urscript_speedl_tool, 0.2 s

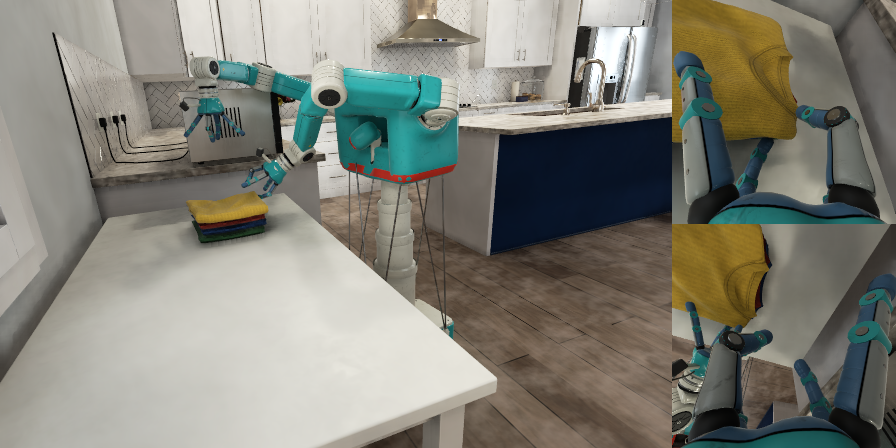R -410 109 1295, -2 100 5, 1 -5 100, 39, tips 0 -26 123, 95 0 109, 0 26 123, -94 0 110. L -294 280 1244, -82 57 -6, -55 -77 32, 40, tips 0 27 123, 94 0 111, 0 -27 123, -96 0 109. Base. Camera 374, -2 32 95, 100 6 0

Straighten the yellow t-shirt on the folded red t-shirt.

speedl(in_tool([0.000, 0.000, 0.000, 0.00, 0.00, 0.00]), a=5) # right
rq_move(177) # right
set_thumb([0.000, 0.000, 0.000]) # right
set_index([0.000, 0.000, 0.000]) # right
set_middle([0.000, 0.000, 0.000]) # right
set_ring([0.000, 0.000, 0.000]) # right
speedl(in_tool([-0.015, -0.008, -0.026, 0.00, 0.00, 0.00]), a=5) # left
rq_move(174) # left
set_thumb([0.000, 0.000, 0.000]) # left
set_index([0.000, 0.000, 0.000]) # left
set_middle([0.000, 0.000, 0.000]) # left
set_ring([0.000, 0.000, 0.000]) # left
set_base([0.000, 0.000, 0.00])
